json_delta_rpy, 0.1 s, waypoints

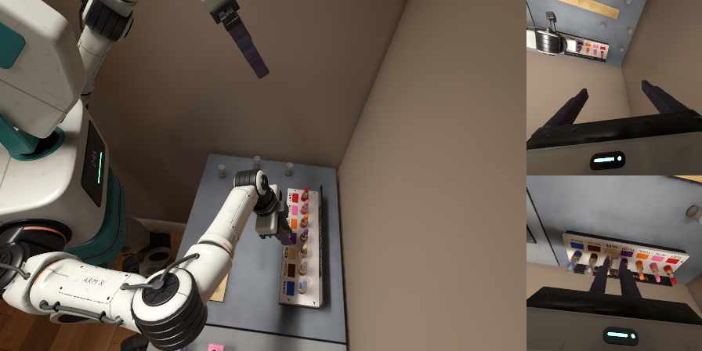R 581 -198 123, 39 -15 -91, 37 93 0, 24. L 533 39 550, 50 0 -87, 0 100 0, 128. Base. Camera 383 -514 858, 21 58 -79, 96 -28 5

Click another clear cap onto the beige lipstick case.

{"right": {"position": {"x": 19.4, "y": -13.0, "z": 16.5}, "rotation": {"roll": -0.1, "pitch": -0.3, "yaw": 0.0}, "grip": 0.00}, "left": {"position": {"x": 0.1, "y": -0.2, "z": -0.3}, "rotation": {"roll": 0.1, "pitch": 0.4, "yaw": 0.1}}, "base": {"forward": -0.3, "left": 0.0, "turn_left": 0.0}}
